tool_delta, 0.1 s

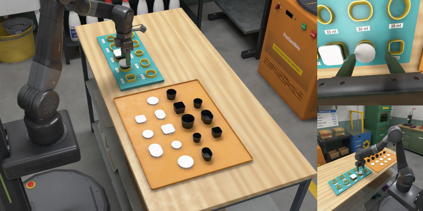R -144 1111 1559, 0 100 0, 34 0 -94, 66. Base. Camera 2015, 0 67 74, 100 -1 0

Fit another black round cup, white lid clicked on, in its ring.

R509543485500500500498 B500500500
